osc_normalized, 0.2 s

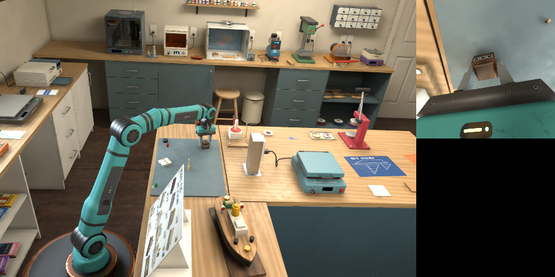R 649 548 35, 0 0 -100, -95 -33 0, 44. Base. Camera 537 -1240 1127, 6 86 -51, 100 -4 6

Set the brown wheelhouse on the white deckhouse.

[-0.001, -0.010, 0.076, 0.000, 0.000, 0.000, 0.27, 0.000, 0.000, 0.000]
